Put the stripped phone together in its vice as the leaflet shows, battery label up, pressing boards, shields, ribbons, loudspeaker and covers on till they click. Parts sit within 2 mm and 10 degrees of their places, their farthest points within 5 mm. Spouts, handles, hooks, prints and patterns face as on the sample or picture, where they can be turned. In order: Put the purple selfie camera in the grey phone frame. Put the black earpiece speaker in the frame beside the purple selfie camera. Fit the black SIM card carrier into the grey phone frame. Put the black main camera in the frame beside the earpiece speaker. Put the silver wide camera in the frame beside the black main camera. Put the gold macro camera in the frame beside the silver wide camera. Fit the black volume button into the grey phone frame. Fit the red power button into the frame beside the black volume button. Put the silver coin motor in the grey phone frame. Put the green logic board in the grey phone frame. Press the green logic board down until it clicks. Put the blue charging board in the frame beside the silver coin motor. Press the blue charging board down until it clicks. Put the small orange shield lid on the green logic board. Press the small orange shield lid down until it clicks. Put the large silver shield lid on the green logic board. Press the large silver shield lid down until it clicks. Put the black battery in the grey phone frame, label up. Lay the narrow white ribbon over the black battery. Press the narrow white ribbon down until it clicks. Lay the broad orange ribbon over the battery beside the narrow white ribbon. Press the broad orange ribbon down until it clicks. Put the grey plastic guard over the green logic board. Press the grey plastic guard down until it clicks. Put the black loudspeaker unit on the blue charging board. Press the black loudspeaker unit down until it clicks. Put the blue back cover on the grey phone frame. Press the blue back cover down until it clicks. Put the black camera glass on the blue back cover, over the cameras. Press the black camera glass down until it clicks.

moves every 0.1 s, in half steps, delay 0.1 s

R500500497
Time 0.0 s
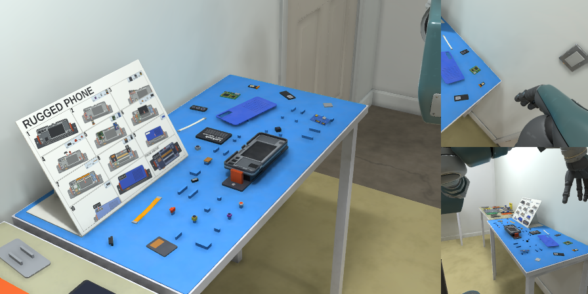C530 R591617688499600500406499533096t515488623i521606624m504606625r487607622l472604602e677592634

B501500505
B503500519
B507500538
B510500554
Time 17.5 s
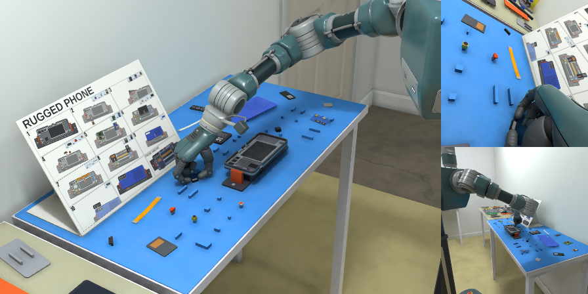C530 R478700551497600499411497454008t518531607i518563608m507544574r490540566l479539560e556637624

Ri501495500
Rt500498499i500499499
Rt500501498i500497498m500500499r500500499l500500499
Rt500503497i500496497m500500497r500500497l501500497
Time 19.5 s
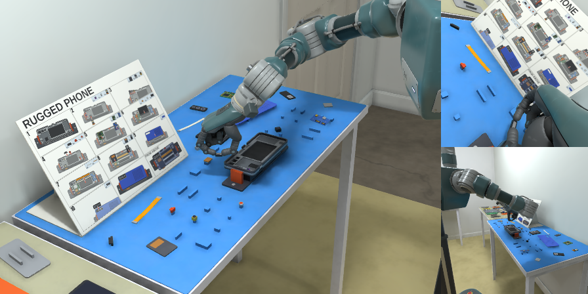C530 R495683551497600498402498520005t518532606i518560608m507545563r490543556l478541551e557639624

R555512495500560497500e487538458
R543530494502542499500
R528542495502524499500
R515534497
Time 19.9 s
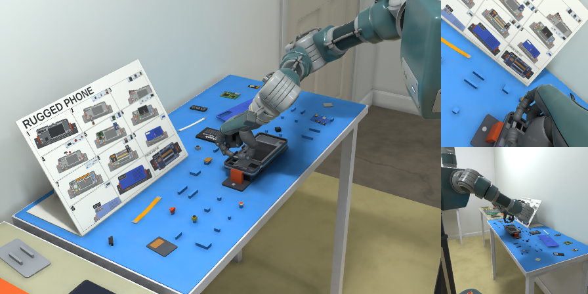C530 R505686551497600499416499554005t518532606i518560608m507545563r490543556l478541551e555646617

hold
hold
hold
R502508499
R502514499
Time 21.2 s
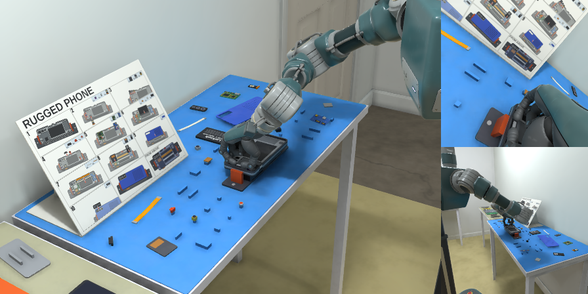C530 R506691551498600499418499557005t518533606i518560608m507545563r490543556l478541551e557649615

hold
hold
Rt500503499i500496498
Rt500501499i500498499
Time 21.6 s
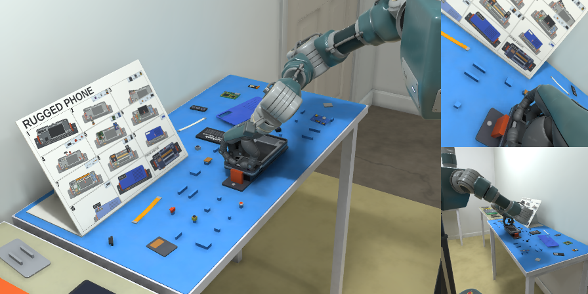C530 R506691551498600499418499557005t518533606i518560608m507545563r490543556l478541551e556649615

Rt500499500i500501500
Rt500498500i500502500
Rt500497501i500503500
Rt500499500i500502500
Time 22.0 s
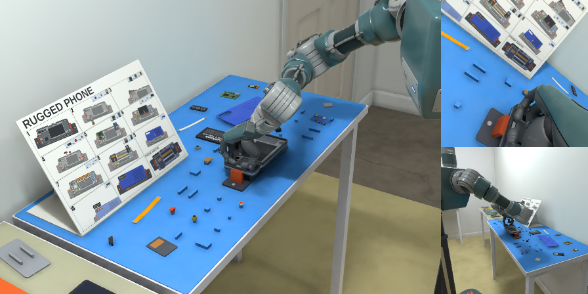C530 R506691551498600499418499557007t518531606i518562608m507545563r490543556l478541551e556649615

R502500499
R502486499
R502474499i500501500m500499503r500499502l500499501
R500480497m500500506r500497503l501497503
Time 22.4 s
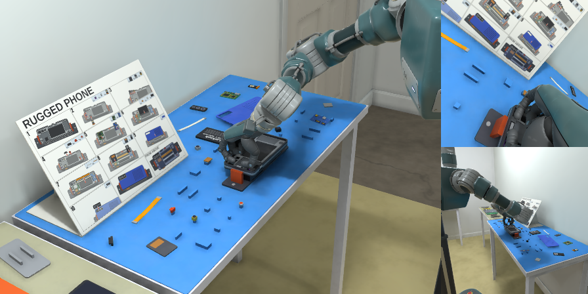C530 R506689551498600499418499557008t518531606i518563608m507545563r490543556l478541551e556649615

Rm500500506r500499505l501498505
Rm500500506r500499503
R502500499m500499505r500500502
R503496500t500499500i500501500r500499505l500500502
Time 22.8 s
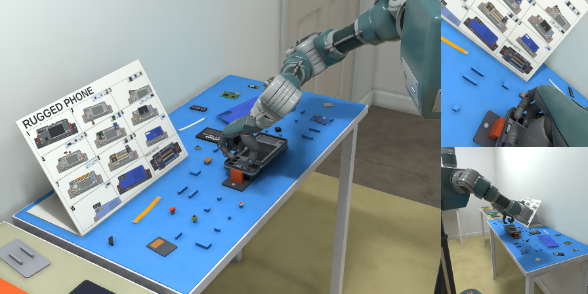C530 R506687551498600499418499557008t518531606i518564608m507544571r490541561l479539556e555648615

R505474514502502499500
R507456531502506499500t500499500m500500501r500499503l500500502e500474524
R509460562500518500500r500500501e517470542
R513478588500530500500r500500501l501500502e537474552
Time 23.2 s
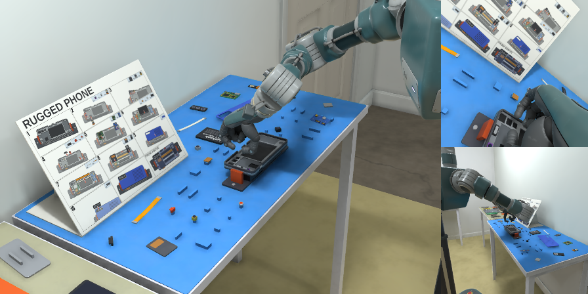C530 R507681555499600499420499560009t518530606i518565608m507543574r490540565l478539558e556646617

R517494603502536499500e549480556
R516500606503538500500l500500501e552480554
R515502604501538502500e553474551
R517502603501538502500e552470549
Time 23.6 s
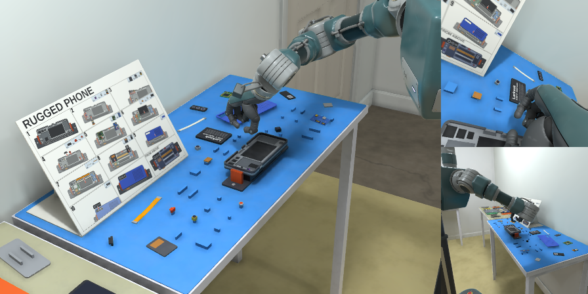C530 R509679577498600500438499579009t518530606i518565608m507543574r490540566l479539559e565641629

R517502603502538499500
R515500604502538499500
R515500604502538499500
R515502604503538500500
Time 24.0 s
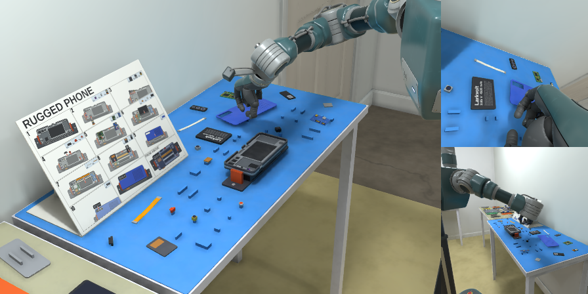C530 R512679600499600500462499593009t518530606i518565608m507543574r490540566l478539559e576635638

R515502604503538500500
R515502604503538500500
R515502604500538500500e535460522
R515500604500538500500e530462518
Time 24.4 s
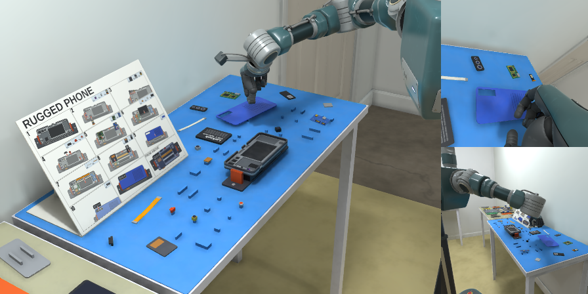C530 R515680623499600501490499599009t518530606i518565608m507543574r490540566l478539559e586628644

R515500604503538500500e525468514
R517502603503538500500
R515500604502538499500
R515500604502538499500
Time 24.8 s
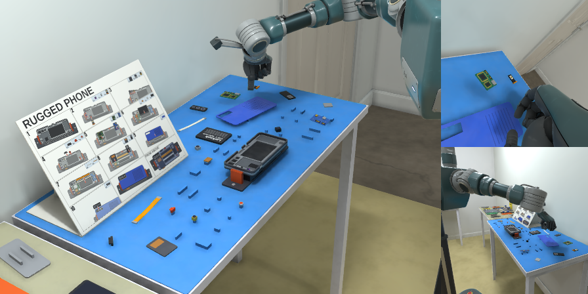C530 R518680646500600502518498598009t518530606i518565608m507543574r490540566l478539559e591621648

R515500604503538500500
R515502604503538500500
R514508603502538499500
R515520597502534499500
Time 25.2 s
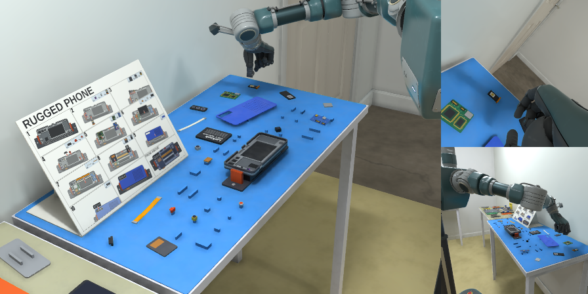C530 R521680668501600502545498590009t518530606i518565608m507543574r490540566l478539559e592619648

R512548580503524500500
R510572559503514500500
R507578537
R503566522
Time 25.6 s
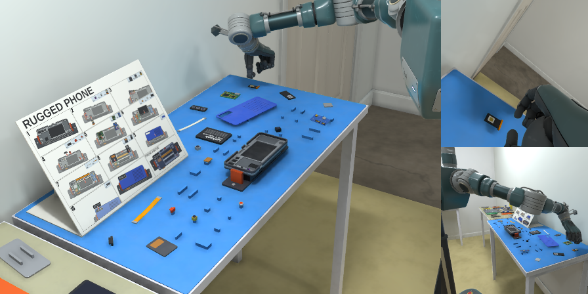C530 R524692684502600502559498581009t518530606i518565608m507543574r490540566l478539559e588624646

R500538507
R502514499
hold
hold
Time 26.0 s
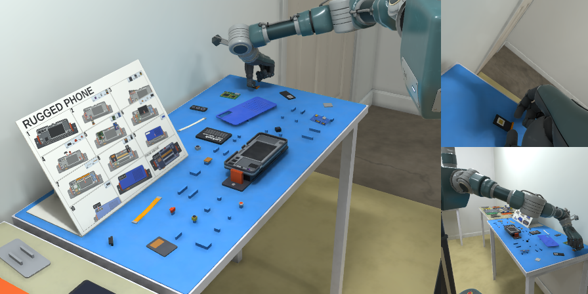C530 R524698686502600502558497581009t518530606i518565608m507543574r490540566l478539559e586628644

R498510501501500502500
R498518504504500502500
R498522501
R500520497e493502497
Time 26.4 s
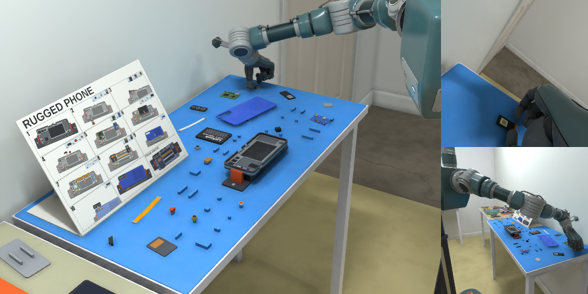C530 R523701687501600504558496581009t518530606i518565608m507543574r490540566l478539559e586629644

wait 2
R502504499i499500500
Rt500499501
Rt500502501i500497500
Rt500504501i500495500
